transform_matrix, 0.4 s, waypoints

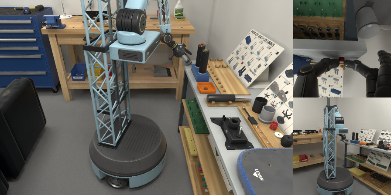R 374 464 772, 70 22 -68, -29 96 0, 10, tips 0 -19 158, 30 110 168, 0 14 160, -30 110 168. Base. Camera 485 -1127 1450, -24 80 -55, 96 29 1
matrix: -0.650 -0.290 0.702 0.374 -0.194 0.957 0.215 0.464 -0.734 0.004 -0.679 0.772; gripper: 0.010; thumb: 0.000 -0.019 0.158; index: 0.030 0.110 0.168; middle: 0.000 0.014 0.160; ring: -0.030 0.110 0.168
base: 0.000 0.000 0.000

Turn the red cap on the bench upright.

matrix: -0.652 -0.290 0.701 0.374 -0.194 0.957 0.216 0.464 -0.733 0.005 -0.680 0.772; gripper: 0.024; thumb: 0.000 -0.027 0.158; index: 0.030 0.120 0.161; middle: 0.000 0.023 0.160; ring: -0.030 0.120 0.161
